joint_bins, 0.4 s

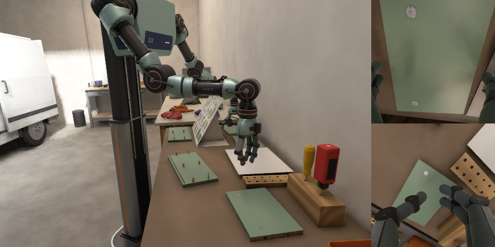R joints 29 -4 59 -4 -88 -68, 567 -201 147, -1 0 -100, 33 94 0, 20, tips 0 -19 145, 12 18 147, -12 18 147. L joints 1 40 49 47 -60 5, 331 590 33, 1 0 -100, -83 -56 -1, 126, tips 0 85 138, 12 -85 139, -12 -86 138. Torso joints 898. Base. Camera 694 -893 458, -44 86 -25, 90 44 -4

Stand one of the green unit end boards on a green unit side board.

130 127 125 127 129 129 40 128 128 128 128 128 128 128 128 128 154 117 80 122 145 103 255 128 131 127 128 127 128 128 127 128 128 128 128 128
